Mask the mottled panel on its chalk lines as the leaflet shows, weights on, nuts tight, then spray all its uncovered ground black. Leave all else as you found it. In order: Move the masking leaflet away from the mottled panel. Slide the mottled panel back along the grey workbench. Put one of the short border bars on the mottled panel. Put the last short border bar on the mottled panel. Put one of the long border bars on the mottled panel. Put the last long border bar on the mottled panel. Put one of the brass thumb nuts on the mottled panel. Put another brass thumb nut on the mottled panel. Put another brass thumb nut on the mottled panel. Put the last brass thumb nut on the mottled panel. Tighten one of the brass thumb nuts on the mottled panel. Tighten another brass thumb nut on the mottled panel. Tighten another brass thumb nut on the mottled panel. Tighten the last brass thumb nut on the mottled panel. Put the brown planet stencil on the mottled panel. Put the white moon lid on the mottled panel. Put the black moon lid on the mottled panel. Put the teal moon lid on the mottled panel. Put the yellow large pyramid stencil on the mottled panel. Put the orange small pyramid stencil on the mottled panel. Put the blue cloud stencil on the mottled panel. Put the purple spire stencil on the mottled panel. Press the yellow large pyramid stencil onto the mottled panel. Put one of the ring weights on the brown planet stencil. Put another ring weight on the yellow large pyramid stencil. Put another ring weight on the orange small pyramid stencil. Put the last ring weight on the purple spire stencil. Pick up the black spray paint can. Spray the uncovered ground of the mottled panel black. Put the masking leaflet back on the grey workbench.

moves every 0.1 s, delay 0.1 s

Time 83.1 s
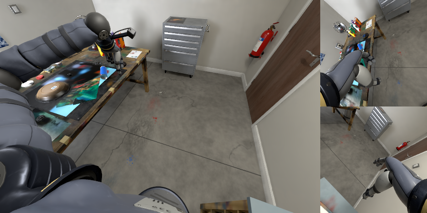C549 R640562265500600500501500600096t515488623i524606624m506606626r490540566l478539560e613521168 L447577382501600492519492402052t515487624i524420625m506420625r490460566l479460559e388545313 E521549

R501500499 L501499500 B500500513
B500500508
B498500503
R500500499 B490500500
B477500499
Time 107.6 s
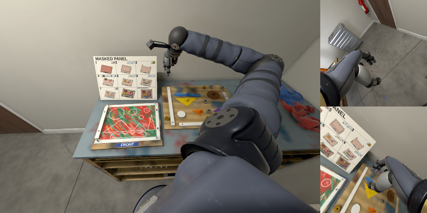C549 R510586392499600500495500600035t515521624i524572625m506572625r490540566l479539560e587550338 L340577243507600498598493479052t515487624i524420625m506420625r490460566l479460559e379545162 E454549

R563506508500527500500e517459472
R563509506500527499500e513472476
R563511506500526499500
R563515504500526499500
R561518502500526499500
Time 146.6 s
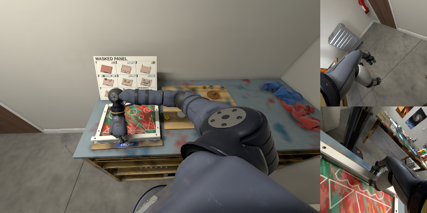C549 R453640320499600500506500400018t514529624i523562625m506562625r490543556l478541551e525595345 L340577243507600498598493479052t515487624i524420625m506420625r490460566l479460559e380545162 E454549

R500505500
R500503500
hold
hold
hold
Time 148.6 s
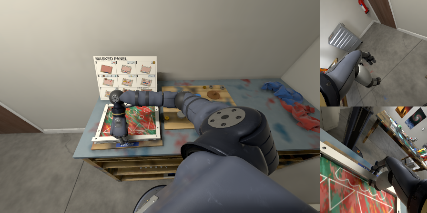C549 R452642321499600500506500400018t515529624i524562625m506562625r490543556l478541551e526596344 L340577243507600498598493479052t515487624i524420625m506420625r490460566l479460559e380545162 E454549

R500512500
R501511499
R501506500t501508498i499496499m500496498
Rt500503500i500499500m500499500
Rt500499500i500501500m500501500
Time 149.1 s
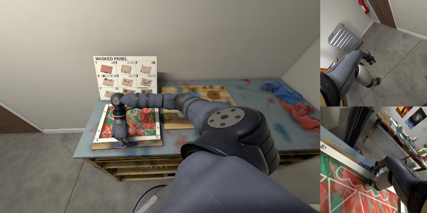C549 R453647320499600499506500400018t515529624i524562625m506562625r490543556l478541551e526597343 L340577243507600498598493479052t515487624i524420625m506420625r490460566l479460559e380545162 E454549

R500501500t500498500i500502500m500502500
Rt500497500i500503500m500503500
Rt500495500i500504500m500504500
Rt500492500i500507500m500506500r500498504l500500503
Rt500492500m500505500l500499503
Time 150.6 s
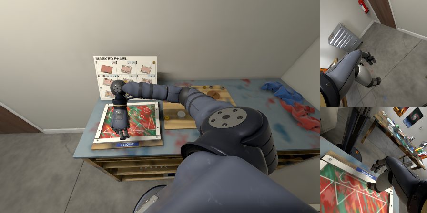C549 R458629324498600500500500400038t515520625i523573626m506573626r490540565l478540559e533591348 L340577243507600498598492479052t515487624i524420625m506420625r490460566l479460559e380545162 E454549

R551499534500514499500e559478500
R551501533499514499500e558476496
R551500533499514499500
R551499533500514499500
R551501533500514500500
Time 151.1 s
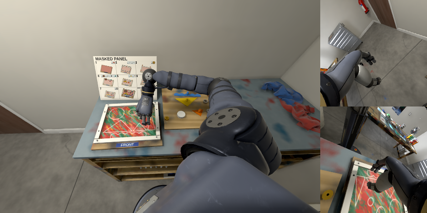C549 R485627342499600500474500403038t515520624i523573626m506573626r490540566l479539560e563579347 L340577243507600498598492479052t515487624i524420625m506420625r490460566l479460559e380545162 E454549

R546509530500513500500
R539516525500510499500
R524520516500506499500
R509520507
R502513502501501500500
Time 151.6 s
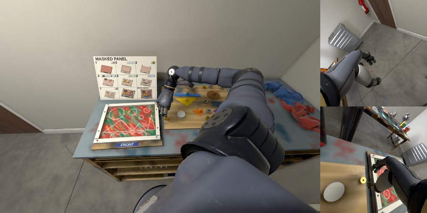C549 R507633357500600500454500411038t515520624i523573626m506573626r490540566l479539560e580566342 L339577243507600498598493479052t515487624i524420625m506420625r490460566l479460559e379545162 E454549

hold
hold
R500500499
hold
hold
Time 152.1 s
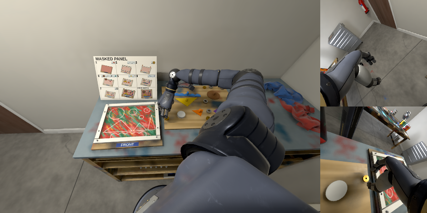C549 R508637358500600501454501411038t515520624i523573626m506573626r490540566l479539560e580567342 L340577243507600498598493479052t515487624i524420625m506420625r490460566l479460559e380545162 E454549

hold
R500508499499500500500
R500517498
R500521498
R500521499500500499500t500503500i500498500m500497500
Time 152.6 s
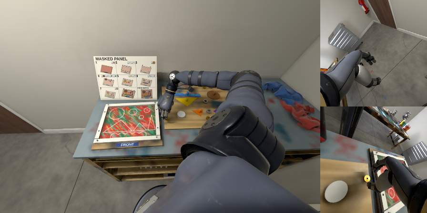C549 R508640357500600500454500411038t515520624i523573626m506573626r490540566l479539560e579569342 L340577243507600498598493479052t515487624i524420625m506420625r490460566l479460559e380545162 E454549

R500517500t500504499i500497499m500497499l500500499
R500512499t500502500i500498500m500498500l500501500
R500507500t500503500i500498500m500498500
R500502500t500498500i500501500m500501500
Rt500499500m500501500
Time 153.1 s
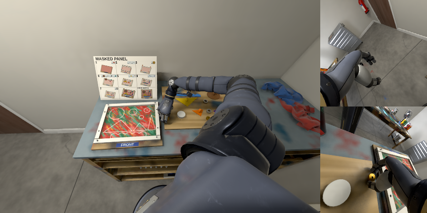C549 R508648357501600500454500411032t515523624i523570625m506571625r490540566l479539560e577573342 L340577243507600498598493479052t515487624i524420625m506420625r490460566l479460559e380545162 E454549

Rt500503500i500496500m500496500l500499500
Ri500496500
Ri500496500m500495500
Rt500504500i500495500m500495500
Rm500495500
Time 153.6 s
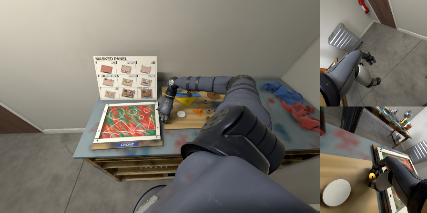C549 R508648357501600500454500411026t515526624i523567625m506566625r490540566l479539560e577573342 L340577243507600498598493479052t515487624i524420625m506420625r490460566l479460559e380545162 E454549

Rt500504500i500495500m500495500
Rt500501500i500499500m500499500
Rt500505499i500498499m500498499l500500499
Rt501510498i500496499m500496498r500500497l501500497
Rt501510497
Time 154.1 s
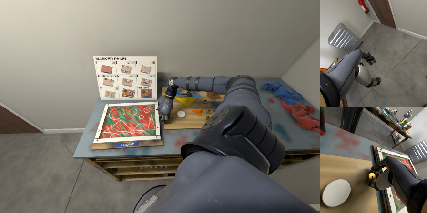C549 R508648357501600500454500411021t515527625i524563626m506564626r490540566l479539560e577573342 L340577243507600498598493479052t515487624i524420625m506420625r490460566l479460559e380545162 E454549

Rt501511498i499495499m500494498r500500497l501501497
Ri499494499r500500497l501500497
Ri499494498r500500497l500500498
Rr500500497l500500498
Rt500509497i499496498r500500497l500500498
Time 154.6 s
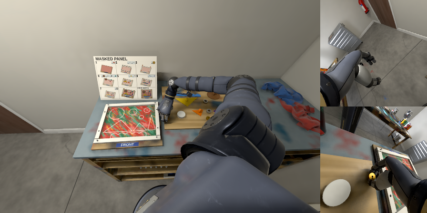C549 R508648357501600500454500411019t515528625i524562626m507563626r490540561l479539555e577573342 L340577243507600498598493479052t515487624i524420625m506420625r490460566l479460559e380545162 E454549

Rt500508498i499497499m499496498l500501498
Rr499501498
Rl500501499
Rm500496499r500502500l500501499
hold
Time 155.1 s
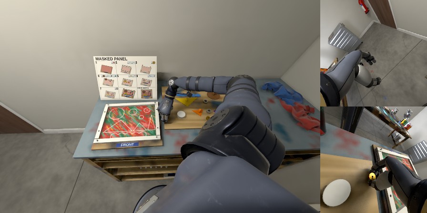C549 R508648357501600500454500411020t515528624i524563625m506563625r490541558l479540552e577573342 L340577243507600498598493479052t515487624i524420625m506420625r490460566l479460559e380545162 E454549

hold
R500489500
R500477500
R500463501
R498455503
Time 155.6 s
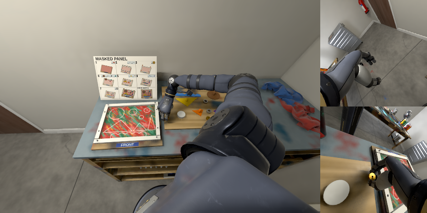C549 R508644357501600500454500411020t515528624i524563625m506563626r490542558l478541552e579571341 L340577243507600498598493479052t515487624i524420625m506420625r490460566l479460559e380545162 E454549

R493462512
R486475523t501509498i499495499m500495498r499501499e483509509
R478489535499499500500t501510498l500501500e468523513
R472497545t501509498e454527517
R470501547500499500500t500508498
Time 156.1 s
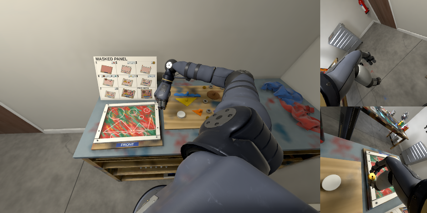C549 R502627367500600500454500411020t515528624i523563626m506563626r490543557l478541552e572571345 L340577243507600498598493479052t515487624i524420625m506420625r490460566l479460559e379545162 E454549

R472502544501498500500t500509497r500500499
R478511533t500510497
R485521522t501511497i499495498m500494498l500500499
R493525512
R498522505
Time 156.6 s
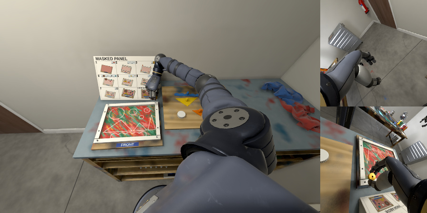C549 R489631387500600499456499410019t515528624i523563625m506563626r490543557l478542551e546579352 L340577243507600498598493479052t515487624i524420625m506420625r490460566l479460559e380545162 E454549

R501513501
Rt500507498i500496499m500496498
Rl501500501
hold
Rm500496499r500500501
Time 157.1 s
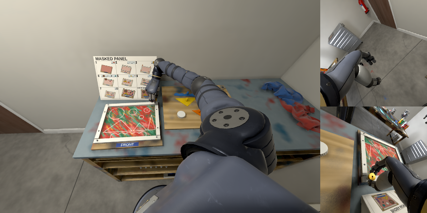C549 R488637388500600500456500410020t515528624i524562625m506563625r490543556l478542551e543581351 L340577243507600498598493479052t515487624i524420625m506420625r490460566l479460559e380545162 E454549

hold
R500500500
hold
hold
R500504500
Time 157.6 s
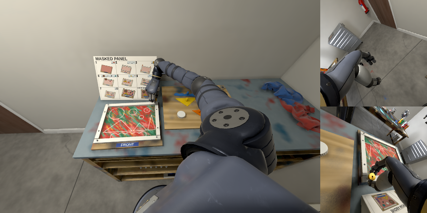C549 R488637388500600500456500410020t515528624i524562625m506563626r490543557l478542552e543581351 L340577243507600498598493479052t515487624i524420625m506420625r490460566l479460559e380545162 E454549

R500507501
R500508500
R500507500
R500507500
R500507500
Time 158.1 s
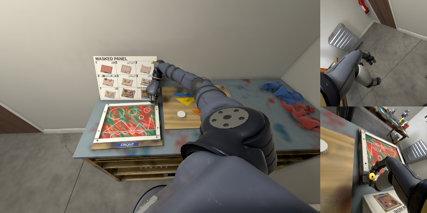C549 R488641388500600500456500410020t515528624i524562625m506563626r490543557l478542552e542583351 L340577243507600498598493479052t515487624i524420625m506420625r490460566l479460559e380545162 E454549

R500505500
hold
hold
hold
hold
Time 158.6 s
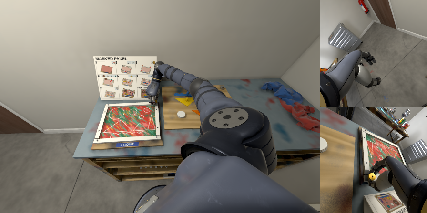C549 R488643388500600500456500410020t515528624i524562625m506563626r490543557l478542552e542583351 L340577243507600498598493479052t515487624i524420625m506420625r490460566l479460559e380545162 E454549

Rt501509498
Rt501510498i499495499m500495498r500500499
Rt501511498m500494498
Rl500500499
hold
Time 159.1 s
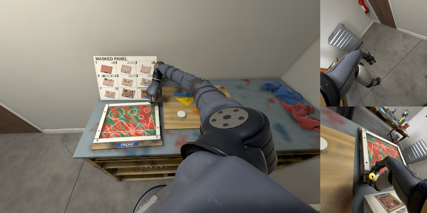C549 R488643388500600500456500410019t515528624i524562625m507563626r490543557l478542552e542583351 L340577243507600498598493479052t515487624i524420625m506420625r490460566l479460559e380545162 E454549

Rr500501499
hold
hold
hold
hold
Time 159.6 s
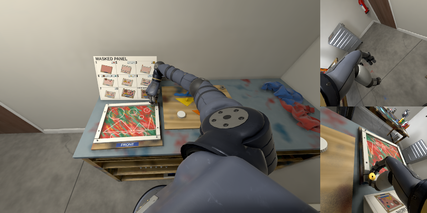C549 R488643388500600500456500410019t515528624i524562625m507563626r490543556l478542551e542583351 L340577243507600498598493479052t515487624i524420625m506420625r490460566l479460559e380545162 E454549

hold
hold
hold
R500501500t501508498i499496499m500495498
Rt500503499i500498499m500498499
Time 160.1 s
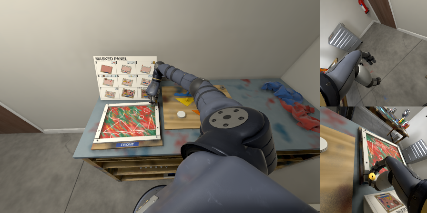C549 R488643388500600500456500410019t515528624i524562625m507563626r490543556l478542551e542583351 L340577243507600498598493479052t515487624i524420625m506420625r490460566l479460559e380545162 E454549

Rt500499500i500501500m500501500
Rt500498500i500502500m500502500
Rt500497500i500504500m500503500
Rt500496500i500504500m500504500
Rt500494500i500508500m500509500r500500503l500499501
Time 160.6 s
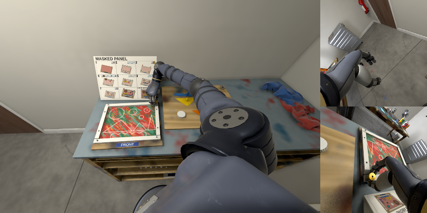C549 R488643388500600500456500410024t515526624i524565625m507565626r490543556l478542551e542583351 L340577243507600498598493479052t515487624i524420625m506420625r490460566l479460559e380545162 E454549

Rt500497500m500507500r500498506l501498505
Ri500504500r500499504l500498504
Rr500498505l501498504
R500498500m499500500r500498503l500499504
R500489500r500498503
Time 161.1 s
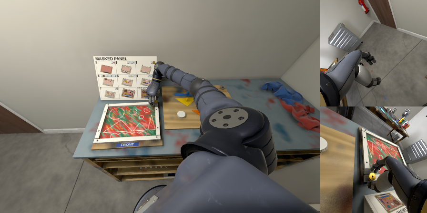C549 R488643388500600500456500410036t515521624i524572625m507573626r490542561l478539555e542583351 L340577243507600498598493479052t515487624i524420625m506420625r490460566l479460559e380545162 E454549

R502477499t500499500i500501500r500500502l500501503
R513468495r500500502l501500502
R527465490e538483498
R543475485
R555490480
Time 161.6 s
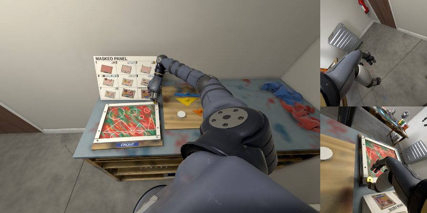C549 R494630386500600501456501410037t515521624i524573625m506573626r490540566l479539560e552579351 L340577243507600498598492479052t515487624i524420625m506420625r490460566l479460559e380545162 E454549

R559498478
R560500478499501500500
R560500478
R559500478
R559500478
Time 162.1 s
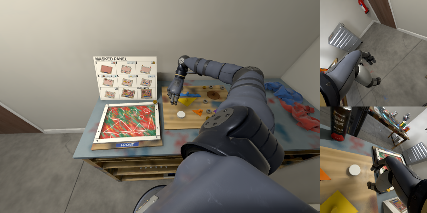C549 R525628375500600501455501411038t515520624i524573625m506573626r490540566l479539560e582562341 L340577243507600498598492479052t515487624i524420625m506420625r490460566l479460559e380545162 E454549

R560500478e518442481
R560500478500501500500
R559501479
R556507480
R549514482499500500500
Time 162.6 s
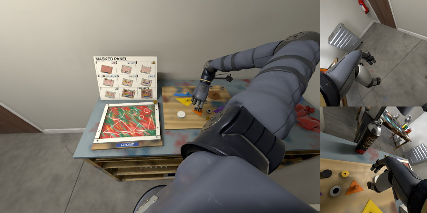C549 R558628363500600501454501411038t515520624i524573625m506573626r490540566l479539560e592532331 L340577243507600498598492479052t515487624i524420625m506420625r490460566l479460559e380545162 E454549

R532520488
R515521495
R505514499
R501505500
hold
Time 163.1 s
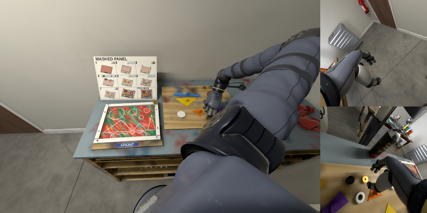C549 R573637357500600500454500411038t515520624i524573625m506573626r490540566l479539560e592532330 L340577243507600498598493479052t515487624i524420625m506420625r490460566l479460559e379545162 E454549

hold
hold
hold
hold
R500509500
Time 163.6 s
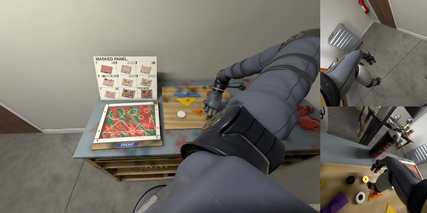C549 R573637358500600500454500411038t515520624i524573625m506573626r490540566l479539560e592532330 L340577243507600498598493479052t515487624i524420625m506420625r490460566l479460559e380545162 E454549

R501517499
R501521499
R501521500m500499500
R500517500t500505499i499497499m500497499l500501499
R500512500t500502500i500497500m500498500
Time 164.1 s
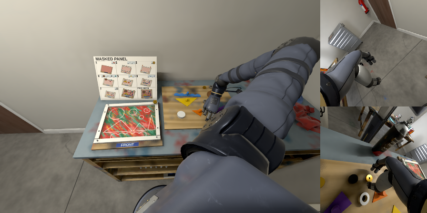C549 R573645357500600500454500411037t515520624i524573625m506573626r490540566l479539560e592538332 L340577243507600498598493479052t515487624i524420625m506420625r490460566l479460559e380545162 E454549

R500506500t500504500i500498500m500498500
Rt500507499i500497500m500496499r500500498l500500498
Rt500499500i500500501m501500500r500500501l500500501
Rt500502500i500497500m500496500r500500501
Rt500502501i500495500m500496501
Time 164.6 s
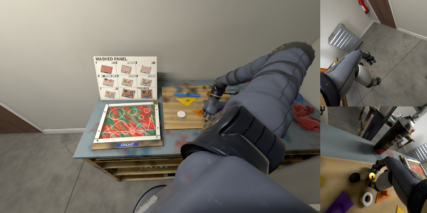C549 R573649357500600500454500411027t515527624i524570625m506568625r490540565l479539558e591541333 L340577243507600498598493479052t515487624i524420625m506420625r490460566l479460559e380545162 E454549

Ri500493499m500495500
Rt500504500i500495500m500495500
Rt499500500i500495500m500494500
Rt500502499i499500500m500499499
Rt500507498i499499499m500498498r500500498l500500499
